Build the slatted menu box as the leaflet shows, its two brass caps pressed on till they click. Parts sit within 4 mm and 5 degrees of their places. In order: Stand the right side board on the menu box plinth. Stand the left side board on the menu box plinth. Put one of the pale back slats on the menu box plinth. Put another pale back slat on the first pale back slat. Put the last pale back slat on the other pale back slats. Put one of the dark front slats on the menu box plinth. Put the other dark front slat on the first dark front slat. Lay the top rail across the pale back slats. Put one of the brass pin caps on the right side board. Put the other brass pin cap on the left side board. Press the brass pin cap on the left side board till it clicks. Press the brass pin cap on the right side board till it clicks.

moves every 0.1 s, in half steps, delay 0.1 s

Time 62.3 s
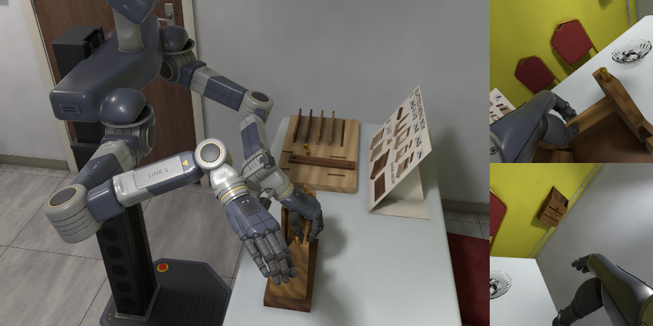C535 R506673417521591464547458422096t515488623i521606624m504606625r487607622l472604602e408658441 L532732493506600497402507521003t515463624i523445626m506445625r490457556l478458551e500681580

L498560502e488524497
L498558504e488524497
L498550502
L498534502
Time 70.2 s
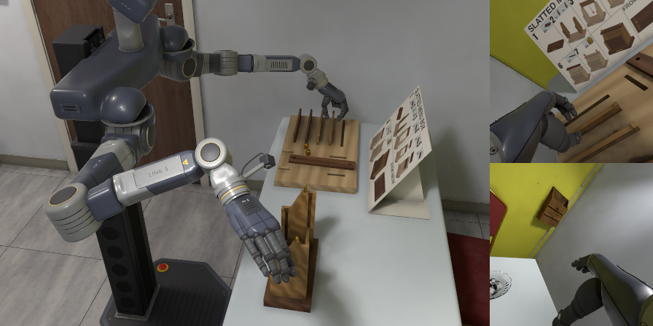C535 R506673418521591464547458422096t515488623i521606624m504606625r487607622l472604602e407658441 L577743672500600501402499521028t515475624i524432626m506432625r490460566l479461559e474687678

hold
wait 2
L500498498
L500498496
hold
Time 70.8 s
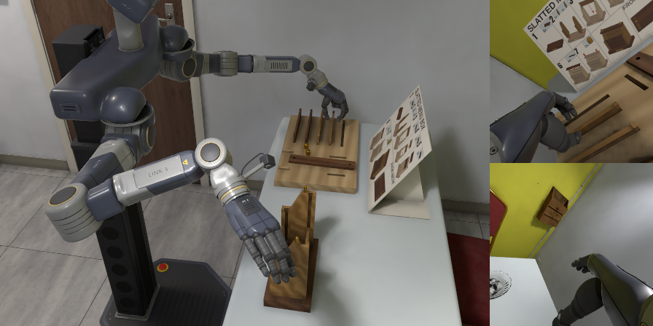C535 R506673418521591464547458422096t515488623i521606624m504606625r487607622l472604602e408658441 L577743672500600501402500521028t515475624i524432626m506432625r490460566l479461559e474687678

hold
hold
L496508500t500495500i500506500m500505500
L496518502
L496534502498500498500t500495500i500506500m500505500
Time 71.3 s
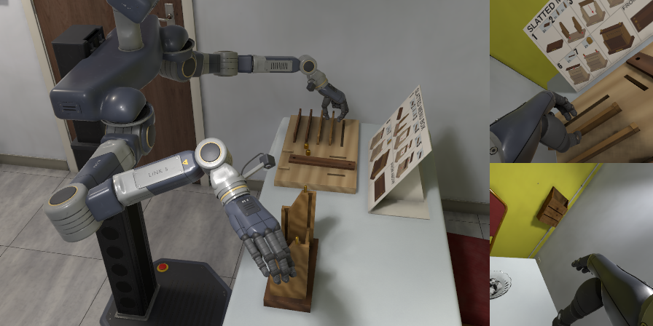C535 R506673418521591464547458422096t515488623i521606624m504606625r487607622l472604602e408658441 L576745672500600501402500521023t515472624i524435626m506434625r490460566l479461559e474688678

L496542500t500496500i500506500m500505500
L498538500t500496500i500506500m500505500
L498524500t500496500i500506500m500505500
L498512500t500495500i500507499m500505500
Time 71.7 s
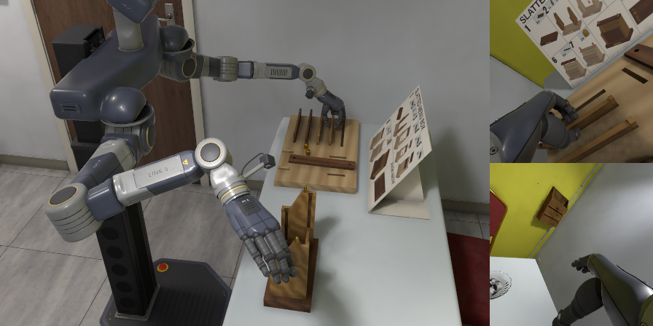C535 R506673418521591464547458422096t515488623i521606624m504606625r487607622l472604602e408658441 L576753672500600500402500521011t515467624i524442626m506441625r490460566l479461559e474692675

L498502500t500495500i500507499m500505500
Lt500500499i500501500m500505500
Lm500505500
Lt501491498i499504499m500502499
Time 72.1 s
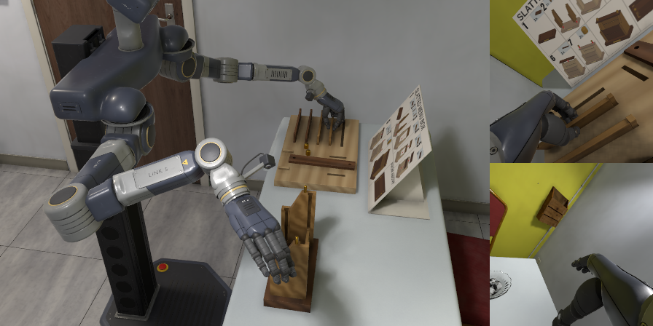C535 R506673418521591464547458422096t515488623i521606624m504606625r487607622l472604602e408658441 L576754672501600500402501521006t515467625i524446626m506446626r490460566l479461559e474692675

Lt501483496i498508497m500504497r500500497l500500498
Lt502479493i498510496m500506495
Lt502481493m499508495r500500497l501500497
Li497510496r500500497
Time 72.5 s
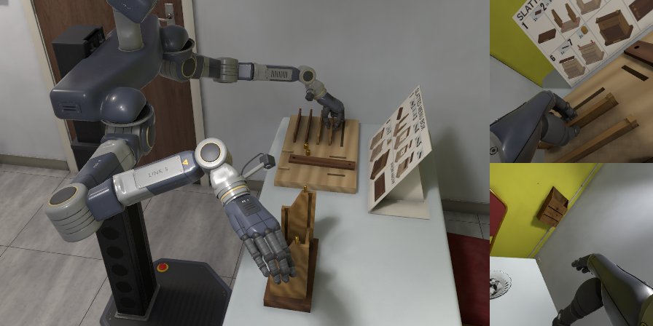C535 R506673418521591464547458422096t515488623i521606624m504606625r487607622l472604602e408658441 L576754672501600500402501521003t515463624i525446626m507445625r490460563l479461557e474692675

Lt501483494r500500497l501499498
Lr500500497l500500498
hold
L498496500t502483494r500499497l500500498
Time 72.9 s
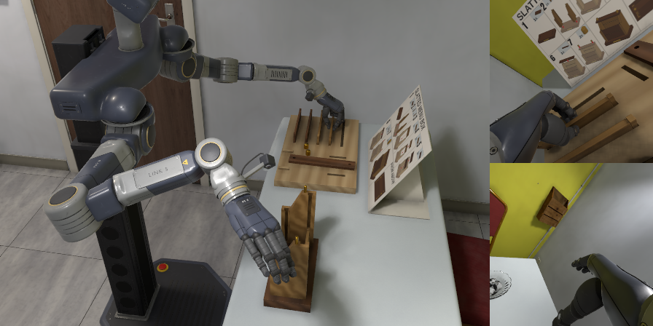C535 R506673418521591464547458422096t515488623i521606624m504606625r487607622l472604602e408658441 L576754672501600500402501521003t515463624i524446626m506445625r490460560l479460554e474692675

L498488500
L498474500
L500454498i498511496r499499498l500499498e499476514
L499440492
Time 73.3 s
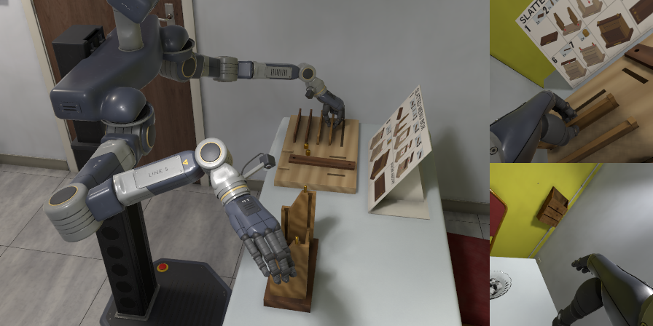C535 R506673418521591464547458422096t515488623i521606624m504606625r487607622l472604602e408658441 L576748672501600500402501521003t515463624i524446626m506445625r490459557l479460553e474690677

L503430466
L507428439r500498499l500499499
L507438419
L506446409e524468498
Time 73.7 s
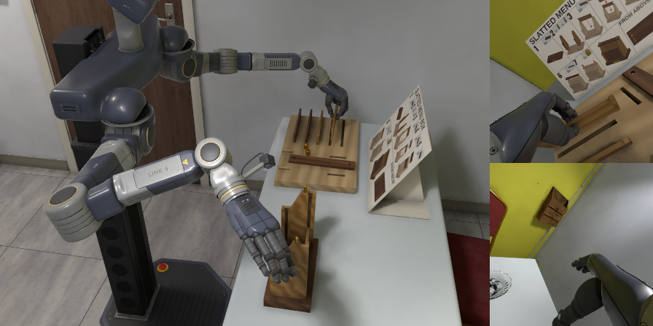C535 R506673418521591464547458422096t515488623i521606624m504606625r487607622l472604602e408658441 L578734660501600500402501521003t515464624i524446626m506445625r490457556l478458551e475684679

L506452403e528470494
L501456402e531474489
L499460400500500500500e535476485
L499460398
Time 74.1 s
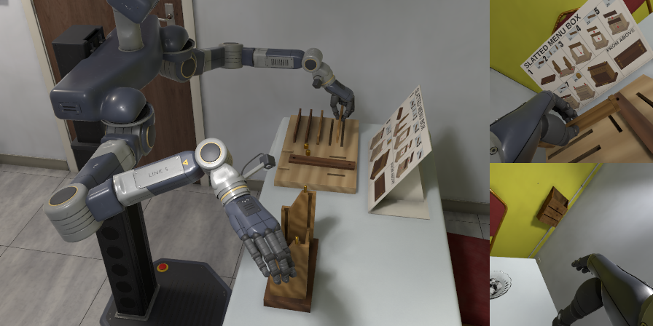C535 R506673418521591464547458422096t515488623i521606624m504606625r487607622l472604602e408658441 L578724638501600501402501521003t515464624i524446626m506445625r490457556l478458551e481677677

L495462398500500500500
L493464398
L491466398e547472466
L489466399502500500500
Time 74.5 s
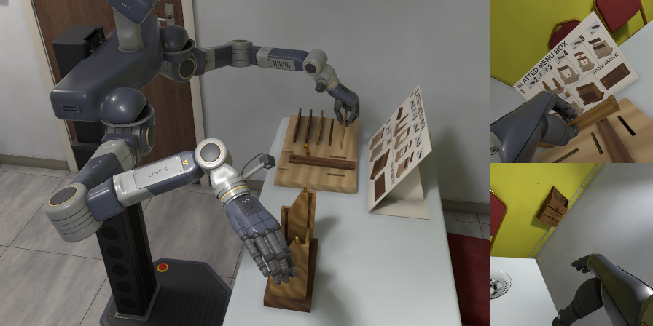C535 R506673417521591464547458422096t515488623i521606624m504606625r487607622l472604602e408658441 L577717616501600501402501520003t515464624i524446626m506445625r490457556l478458551e490673671

L487468399
L483468397
L481468399e545478446
L479470399e543472444
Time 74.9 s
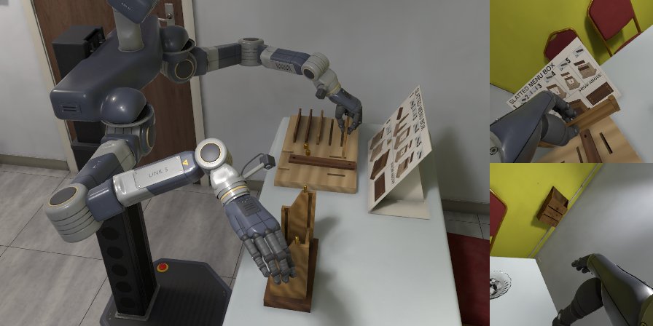C535 R506673417521591464547458422096t515488623i521606624m504606625r487607622l472604602e407658441 L574710593501600502402501520003t515464624i524446626m506445625r490457556l478458551e500668661

L477472400e544474434
L475472400e540480430
L473470400500500500500e538478424
L471472402e533474423
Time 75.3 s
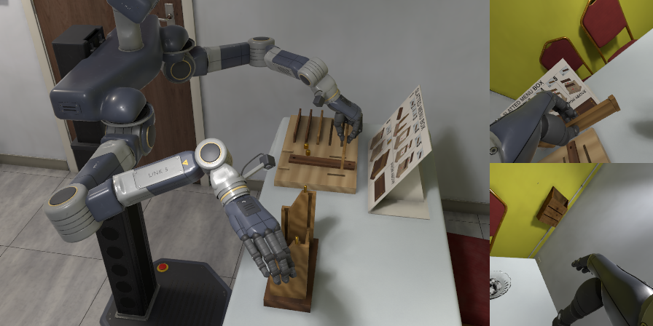C535 R506673417521591464547458422096t515488623i521606624m504606625r487607622l472604602e407658441 L569704571501600502402500520003t515464624i524446626m506445625r490457556l478458551e508663646

L467474402502500500500
L467474402
L465474403
L462476405e512482413
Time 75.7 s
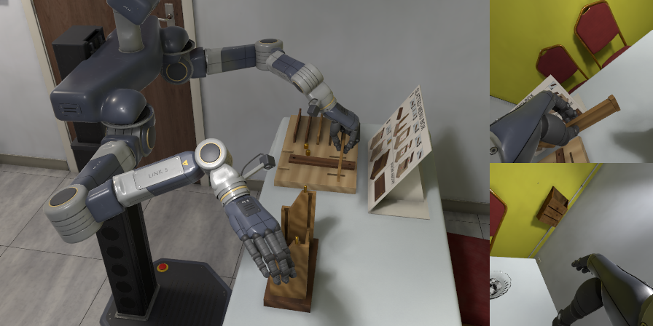C535 R506673417521591464547458422096t515488623i521606624m504606625r487607622l472604602e408658441 L562698549501600503402500520003t515464624i524446626m506445625r490457556l478458551e513659628

L458476405e506476411
L458476405e500478410
L456480405e494484408
L452480406500500498500e488484405
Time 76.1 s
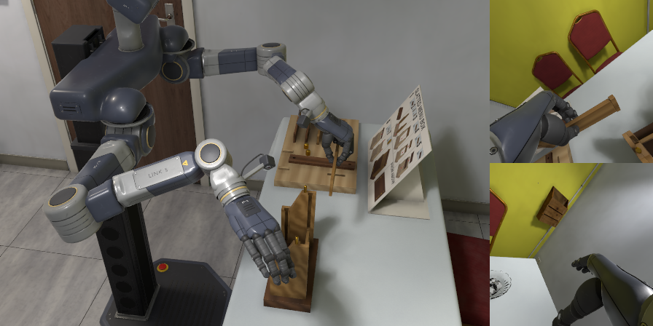C535 R506673417521591464547458422096t515488623i521606624m504606625r487607622l472604602e407658441 L553694527501600503402500520003t515464624i524446626m506445625r490457556l478458551e513654609

L450484408e482486403
L448484410e474486408
L446488410500500500500
L444496413t503483494i497511495m500508496
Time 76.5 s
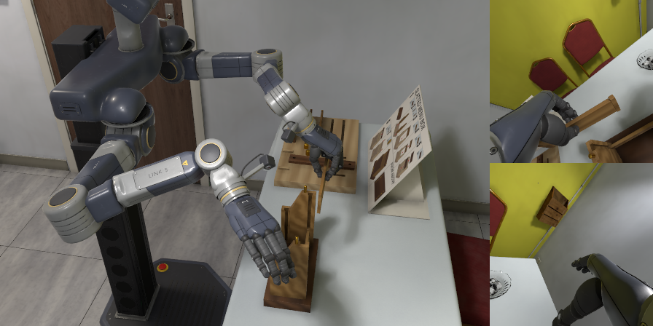C535 R506673417521591464547458422096t515488623i521606624m504606625r487607622l472604602e408658441 L541691507501600504402500520003t515464624i524446626m506445625r490457556l478458551e508651588

L449506426
L457518442500500498500
L473522466
L487520487
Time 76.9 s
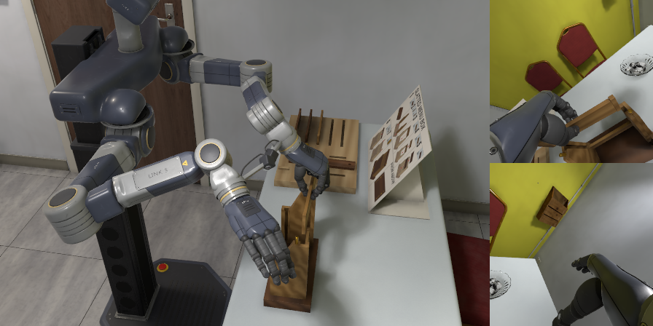C535 R506673417521591464547458422096t515488623i521606624m504606625r487607622l472604602e408658441 L532694493501600505402500520003t515464624i524446626m506445625r490457556l478458551e500653575

L496512500
hold
hold
hold
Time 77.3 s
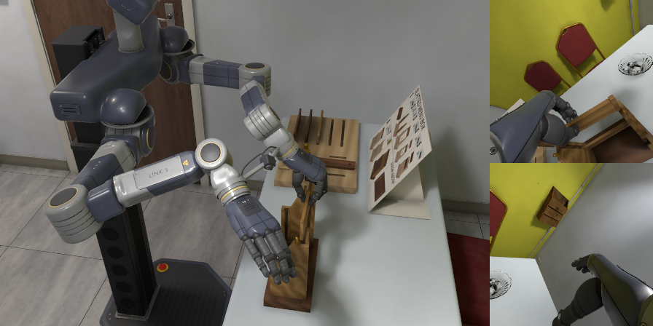C535 R506673417521591464547458422096t515488623i521606624m504606625r487607622l472604602e408658441 L532696493501600504402501520003t515464624i524446626m506445625r490457556l478458551e500654575

hold
hold
L498498504
hold
L496498504
L496498504
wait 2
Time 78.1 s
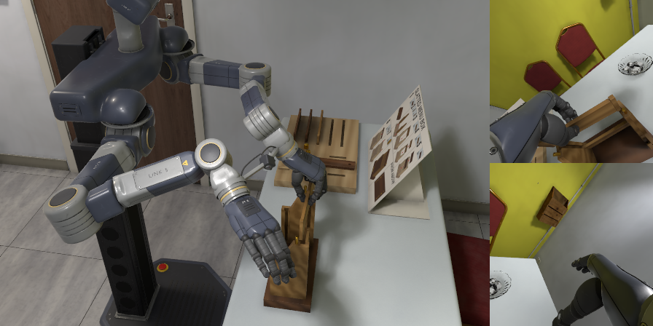C535 R506673417521591464547458422096t515488623i521606624m504606625r487607622l472604602e408658441 L532696493501600504402501520003t515464624i524446626m506445625r490457556l478458551e501654575

L498500504500498502500
L498502504500494502500
L498502504500492500500
L498502504500494500500
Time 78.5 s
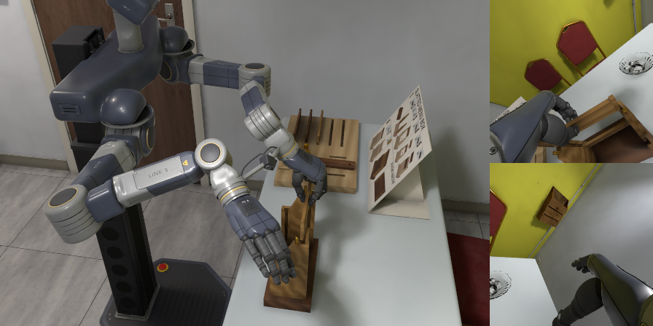C535 R506673417521591464547458422096t515488623i521606624m504606625r487607622l472604602e408658441 L532697493500600504401500516003t515464624i524446626m506445625r490457556l478458551e500654574

L498506504
L498508502
L498508502
L498508500502500500500e493494493
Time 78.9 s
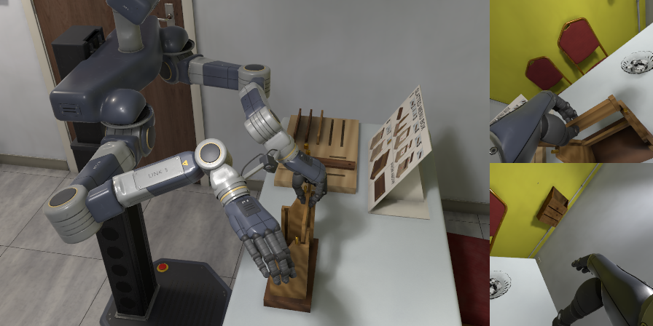C535 R506673417521591464547458422096t515488623i521606624m504606625r487607622l472604602e408658441 L532698493500600505401499515003t515464624i524446626m506445625r490457556l478458551e500655574

L498506498e493496493
L496502496
hold
hold
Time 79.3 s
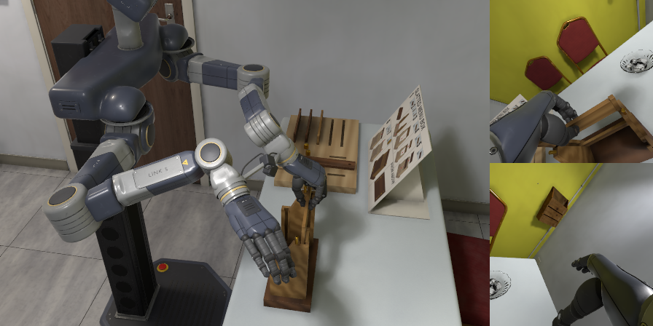C535 R506673417521591464547458422096t515488623i521606624m504606625r487607622l472604602e407658441 L532700492500600506401499515003t515464624i524446626m506445625r490457556l478458551e499655573

hold
hold
L498498500
L500500498500502498500
L500504500498502498500t504483494
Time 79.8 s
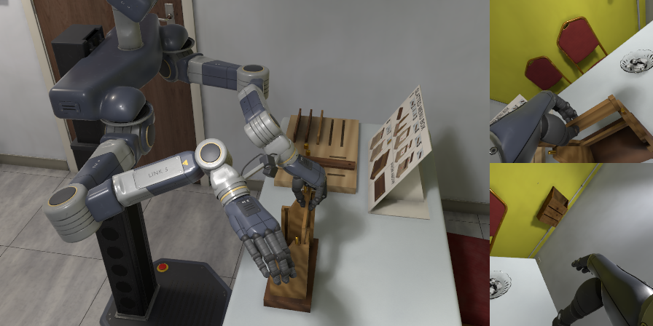C535 R506673417521591464547458422096t515488623i521606624m504606625r487607622l472604602e407657441 L532700492501600506401500516003t515464624i524446626m506445625r490457556l478458551e499655573

L499506506494500501500
L499506510492500503500
L499506512494500503500
L499504508496500500500
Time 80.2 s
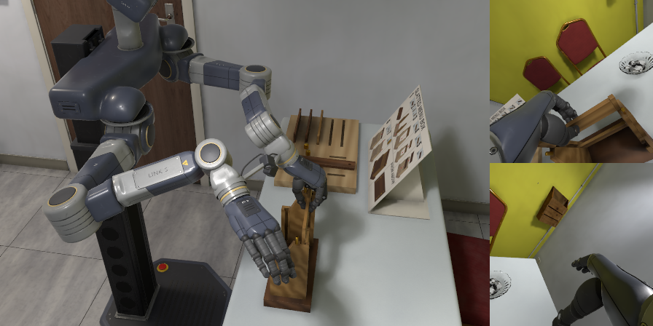C535 R506673417521591464547458422096t515488623i521606624m504606625r487607622l472604602e407657441 L532702493499600501401499516003t515464624i524446626m506445625r490457556l478458551e501656576

hold
hold
hold
L498506502
L498518502
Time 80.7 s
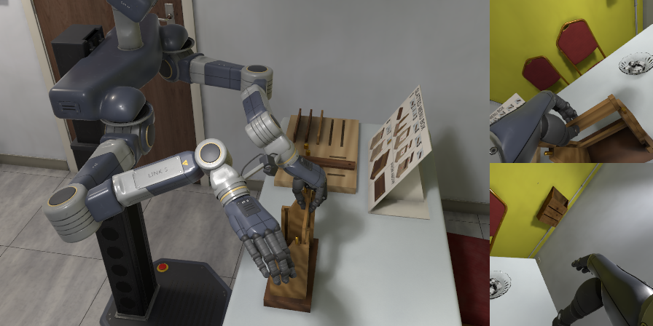C535 R506673417521591464547458422096t515488623i521606624m504606625r487607622l472604602e407657441 L532702493500600501401500516003t515464624i524446626m506445625r490457556l478458551e501657576

L498536502
L498550502
L498558504
L498562504498500500500e498530502
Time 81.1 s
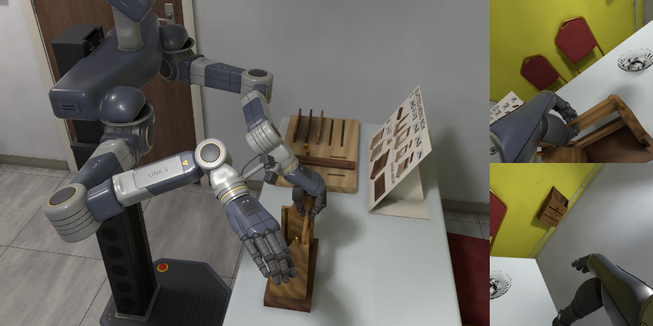C535 R506673417521591464547458422096t515488623i521606624m504606625r487607622l472604602e407657441 L532711493500600501401499516003t515464624i524446626m506445625r490457556l478458551e501663577

L498562502e496528500
L498560502e494528499
L496554502e494526497
L498546502
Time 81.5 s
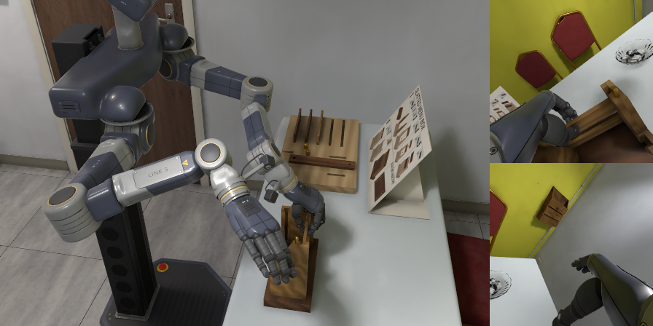C535 R506673417521591464547458422096t515488623i521606624m504606625r487607622l472604602e407657441 L532725493499600500401499516003t515464624i524446626m506445625r490457556l478458551e501669577

L498532502
L498518504
L498506504
hold
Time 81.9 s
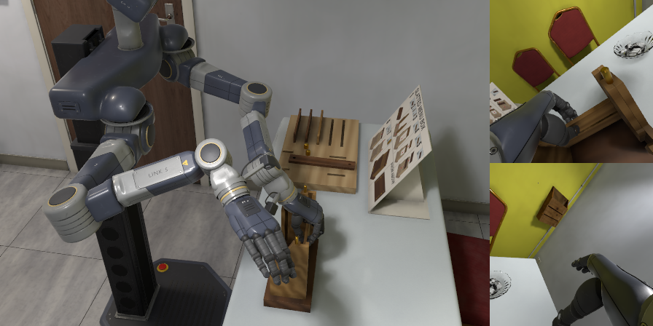C535 R506673417521591464547458422096t515488623i521606624m504606625r487607622l472604602e407657441 L532731493500600500401500516003t515464624i524446626m506445625r490457556l478458551e500671577

hold
L498500502t502491497i499506498m500504498
Lt499500500i500501500m500501500
Lt500501500i500498500m500498500
Lt500502500i500497500m500497500
Lt500503500i500496500m500496500
Lt500507500i500490500m500492500r500501502l500501501
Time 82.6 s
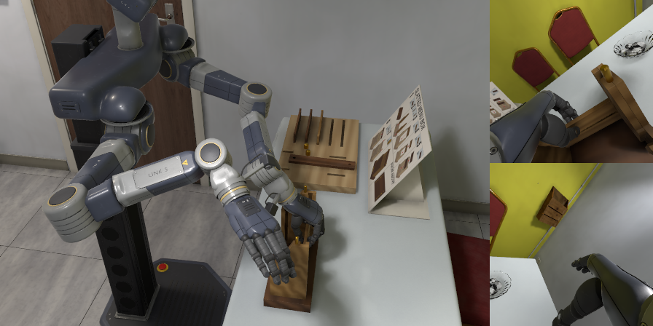C535 R506673417521591464547458422096t515488623i521606624m504606625r487607622l472604602e407657441 L532732493500600500401500516008t515466625i524444626m507443625r490457556l478458551e500671577

Lt500509500i499488500m500490500r500503503l501503503
Lt500506500m500492500r500502506l500501504
Lr500501504l501501503
Li500499500l500499504
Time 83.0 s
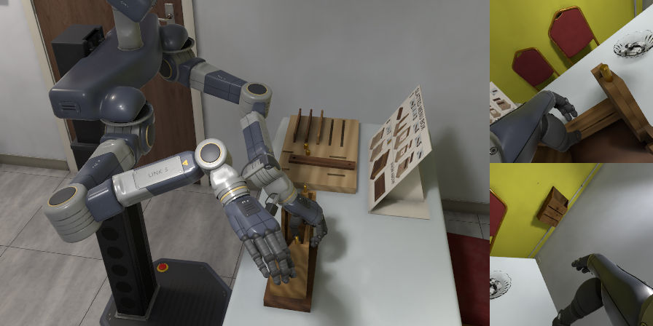C535 R506673417521591464547458422096t515488623i521606624m504606625r487607622l472604602e407657441 L532732493500600500401500516027t515474625i524432626m507433625r490460560l478460554e500671577

Lr500500502l501501504
Lr500500502l501501504
Lr500500502
Lr500500502l500500501
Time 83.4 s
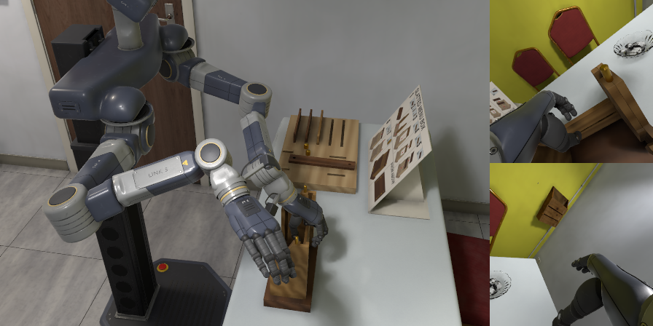C535 R506673417521591464547458422096t515488623i521606624m504606625r487607622l472604602e407657441 L532732493500600500401500516028t515475625i524431626m507432625r490460564l479461559e500671577

Lr500500502
Lr500500502
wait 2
L498486502
L498472502
L498450504
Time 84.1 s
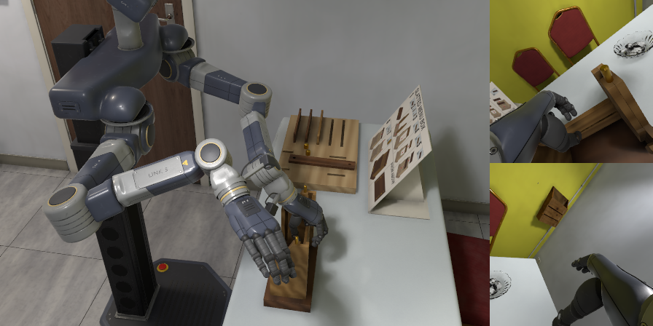C535 R506673417521591464547458422096t515488623i521606624m504606625r487607622l472604602e407657441 L532730493500600500401500516028t515475625i524431626m507432625r490460566l479461559e500670577

L498430502
L498418504e506458501
L499414510498500498500e511452511
L501414532494500495500
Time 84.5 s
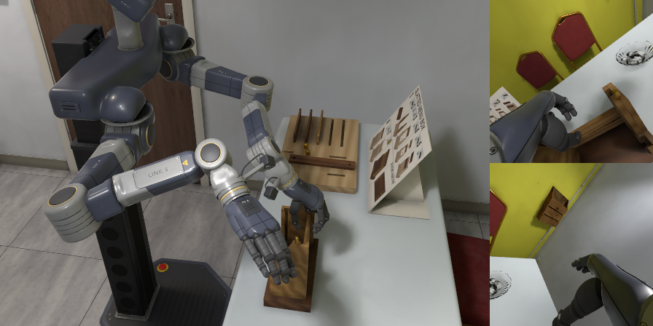C535 R506673417521591464547458422096t515488623i521606624m504606625r487607622l472604602e407658441 L532715493500600499401500516028t515475625i524431626m507432625r490460566l479461559e503662578

L503418556489500491500
L506420574487498487500
L507424582485498485500
L507428586485498485500e526474594
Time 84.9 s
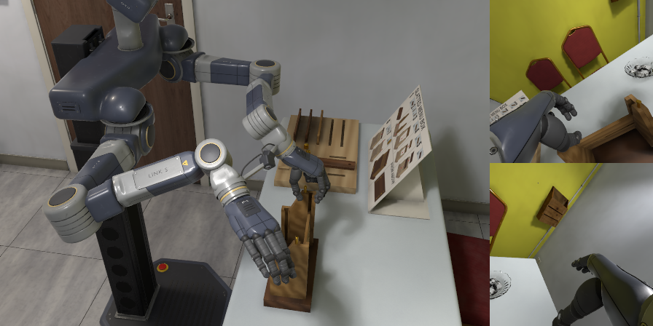C535 R506673417521591464547458422096t515488623i521606624m504606625r487607622l472604602e408658441 L534697505508599491402509515028t515475625i524431626m507432625r490460566l479461559e511656596

L508432590485498487500e521478599
L508436592487498487500e512482597
L510440593487498487500e505484600
L511446597487498487500e497492605
